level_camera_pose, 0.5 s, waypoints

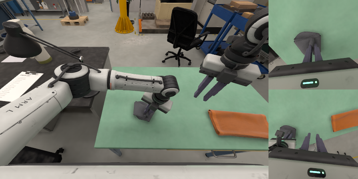R 281 337 234, 0 100 0, 88 0 -48, 26. L 77 517 249, -17 98 9, 86 20 -47, 10. Base. Head 0 52. Camera 704, 0 78 62, 100 0 0
R570584309500600500588500452026 L519629312483598509586520453010 B500500500 E500500

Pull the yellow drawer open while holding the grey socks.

L523616310500600501588501453026 E499500
